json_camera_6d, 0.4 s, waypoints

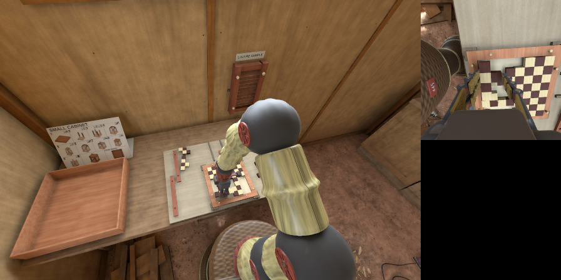R 64 287 909, 0 63 78, -23 -76 61, 54. Base. Camera 970, 0 -63 -77
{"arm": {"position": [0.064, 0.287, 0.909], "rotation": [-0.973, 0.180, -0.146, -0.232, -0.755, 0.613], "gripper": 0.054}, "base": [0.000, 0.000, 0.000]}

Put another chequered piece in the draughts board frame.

{"arm": {"position": [0.068, 0.302, 0.911], "rotation": [-0.968, 0.194, -0.161, -0.252, -0.747, 0.615], "gripper": 0.045}, "base": [0.000, 0.000, 0.000]}
